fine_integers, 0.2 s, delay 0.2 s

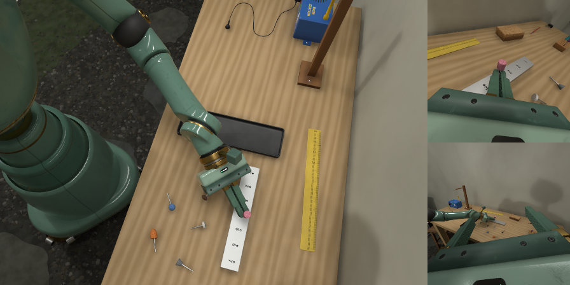R 409 -69 1172, 41 91 -7, 89 -38 26, 110. L 567 384 832, 89 -4 -44, -5 -100 0, 3. Camera 660 234 1573, -33 23 -91, 55 84 1
40938,-6866,117150,-14891,-12595,-16449,11000,56729,38426,83226,26486,-613,16418,287

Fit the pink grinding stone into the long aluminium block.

40955,-6856,117136,-14890,-12597,-16450,11000,56761,38434,83168,26496,-620,16411,2984
